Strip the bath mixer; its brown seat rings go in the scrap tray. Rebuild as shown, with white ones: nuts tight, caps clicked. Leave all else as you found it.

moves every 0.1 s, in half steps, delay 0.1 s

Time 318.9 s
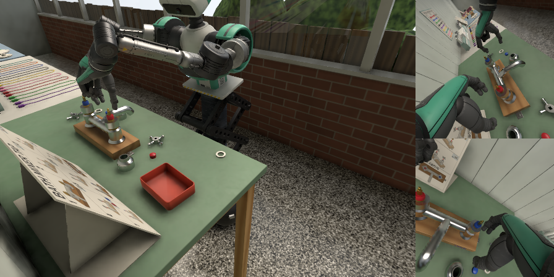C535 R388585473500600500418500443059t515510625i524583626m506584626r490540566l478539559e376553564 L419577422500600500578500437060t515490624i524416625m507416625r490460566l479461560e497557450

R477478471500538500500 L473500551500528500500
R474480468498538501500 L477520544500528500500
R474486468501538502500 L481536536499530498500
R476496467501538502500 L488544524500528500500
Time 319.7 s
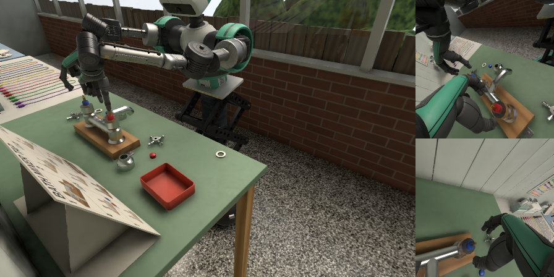C535 R380584462500600500400500493059t515510625i524583626m506584626r490540566l478539559e387551546 L412588434500600500552500414060t515490624i524416625m507416625r490460566l479461560e489563453

R500552500e498508501 L500544500500500500500e512520490
R501560502e492520502 L500548500
R499558502 L500542500
R501556502 L502542499
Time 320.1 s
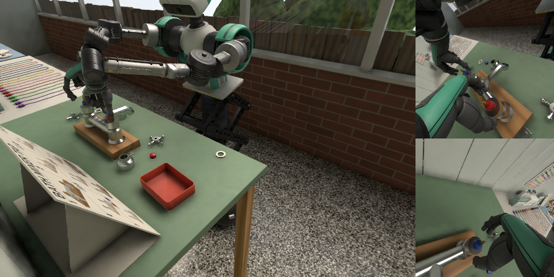C535 R379595462500600500400500498059t515510625i524583626m506584626r490540566l478539559e386554545 L412598434500600500552500414060t515490624i524416625m507416625r490460566l479461560e491568452

R500546500 L500532500
R502528499 L501518502
L501506502
R501500502
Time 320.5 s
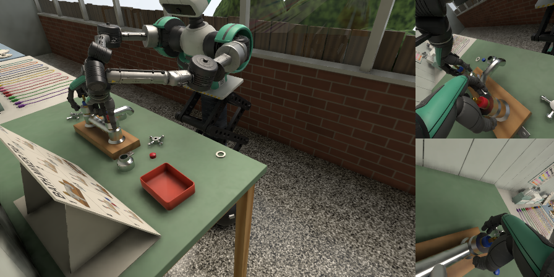C535 R379603461500600500400500498059t515510625i524583626m506584626r490540566l478539559e385557545 L412604434500600500552500414060t515490624i524416625m507416625r490460566l479461560e492570451

hold
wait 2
Rt500505500i500495500m500494500 Lt500494500i500506500m500506500
R500498500498500501500t500510500i500489500m500488500 Lt500489500i500511500m500511500
Rt500511500i500489500m500488500 Lt500488500i500512500m500512500
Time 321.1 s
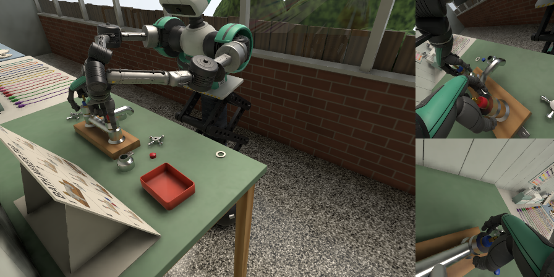C535 R379603462500600500400500498054t515512625i524581626m506581626r490540566l478539559e385557546 L413604434500600500552500414054t515488624i524419625m507419626r490460566l479461560e492570451

Rt500511500i500488500m500487500 Lt500489500i500512500m500513500
R501500502500496500500t500500499i500495500m500499500 L500498500500496500500t500503500i500512500m500513500
R502500501500492500500t501512497i499493498m500494497r500500499 L500498500500492500500t500494498i499502499m500503498
R502500499500484500500t502525493i498488496m499489495r500500497l501500497 L502500499500484500500t501478495i498506498m499507496r500500497l501499498
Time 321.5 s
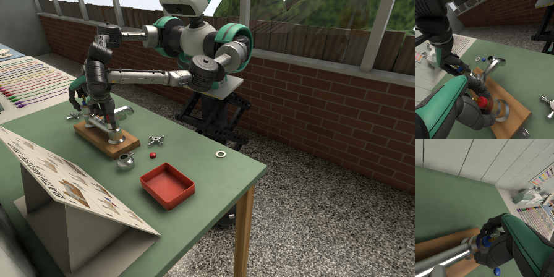C535 R379603462500600500400500496041t515517625i524573626m506573626r490540566l478539559e384557546 L412603434500600500553500415040t515485625i525430626m507430627r490460566l479461560e493571451

R502500499500478500500t502534490i498483495m499484494 L503500497500478500500t503464490i498510496m499511494l501500497
R502498499500472500500t501529492i498485496m500486495r500500497 L502498499501472502500t504465489i498514496m499515494r500500497l501500497
R500498500500468500500i498484496m500486495r500500497l500500498 L500498500501468502500t504465489i498518495m500518493r500500497l501500497
R500498500500464500500m500485495l500500498e484494531 L498498501500464500500r500500497
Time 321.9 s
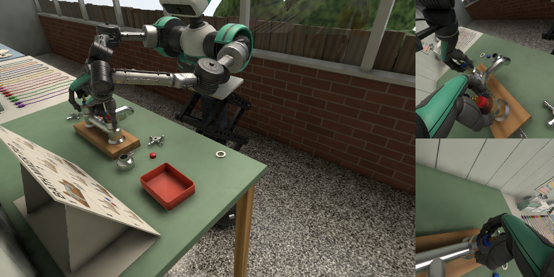C535 R379603462500600500402500480037t515520624i524572625m506572625r490540562l479540556e382557550 L413604434500600500566500425037t515480624i524428625m506428625r490460563l479461557e500574448

R500498500500460500500r500500497l500501498 L498498501500460500500r500500497l500500498
R500500500500454500500 L500498500500454500500r500500497l500500498
R500500500499448498500r500501497l500501498 L500498500500448500500e552502486
R501500502499438498500 L500498500500438500500r500499497l500499498
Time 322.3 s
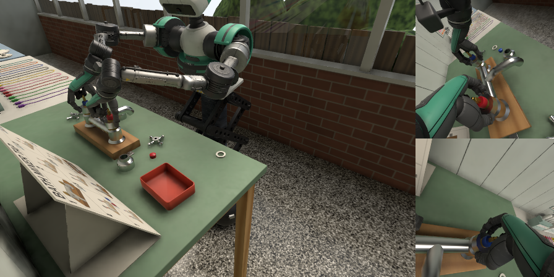C535 R379603461499600500412500452037t515520624i524572625m505572625r490540559l479540554e378557558 L413604434500600500585500448037t514481624i525429625m507428625r490460559l479461554e509575445

R501500502500426500500 L500498500500428500500
R500500500500418500500t503532490i498483496m500484495r499501498l500501498e481514551 L500498500501418502500
R501500502499414498500t503534489i497482495m500484494 L500498500500412500500t505465489r499499499l500499499
R501500502499408498500 L501498502500406500500
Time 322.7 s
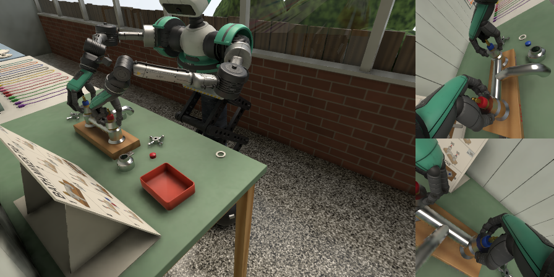C535 R379603461499600500448500414037t515520624i524572625m505572625r490541557l478541552e374560567 L413604433500600500600500498037t514481624i525429625m507428625r490459557l479460552e518573443

R501500502499402498500r500502499 L501498502500402500500
R501500502499398498500 L501498502500398500500r500499499l500499499e480478502
R500500500499396498500 L499496502500396500500
R500500500499394498500 L499496502500394500500
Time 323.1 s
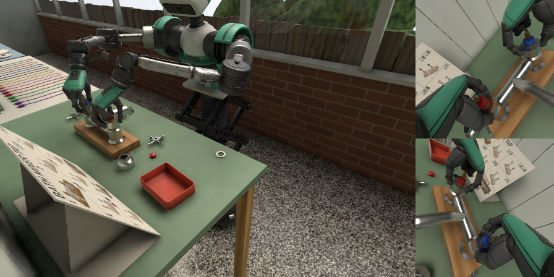C535 R379603462499600500514500401037t516520624i523572625m505572625r490543556l478542551e373567567 L413604433500600501578500562037t514481624i525429625m507428625r490458556l478458551e515570443

R500498500500388500500e527514424 L499498502500388500500e419482521
R500498500500388500500t501534489 L499498502499390498500
R500498500500398500500 L499496502499398498500
R500498500501422498500 L499496504499422498500t507465489r500499500
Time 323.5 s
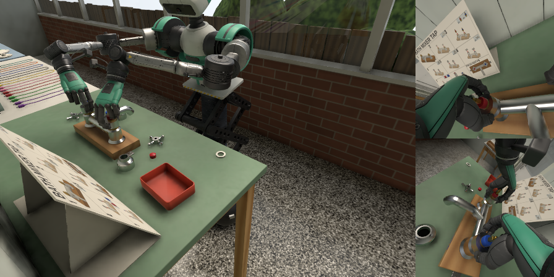C535 R379603461499600499579500438037t517520624i523572625m505571625r490543556l478542551e381569550 L413604433499600500515500599037t514481624i525429625m507428625r490458556l478458551e500567448

R502498499502458499500t499533489m501484495 L499496504499458498500
hold
hold
L501498502500500500500
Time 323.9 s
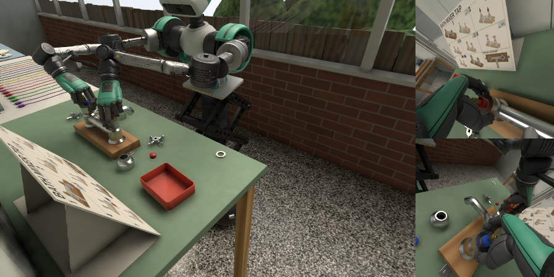C535 R379603462500600499592500461037t516520624i524572625m506571625r490543556l478542551e385567544 L413604433499600500488500599037t514480624i525429625m507428625r490457556l478458551e495567450

hold
hold
hold
L500500500500500500500
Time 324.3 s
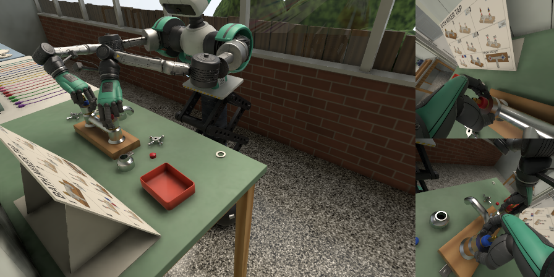C535 R379603462500600499592500461037t516520624i524572625m506572625r490543556l478542551e385567544 L413604433499600500488500599037t515481624i525429625m507428625r490457556l478458551e495568450

hold
R500498500
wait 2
R500498500500502500500t499517496i499491498m500492497 L499498502499502498500t503482496i498509498m499509497
R500498500500510500500t499500500i500499500m500499500 L497498503501508498500t499500500i500501500m500501500
R500498500502538499500t500499500i500501500m500501500 L497498503501538498500t500501500i500499500m500499500
R500500500502570501500t500499500i499502500m500502500 L498498501500570500500t500502500i500499500m501499500
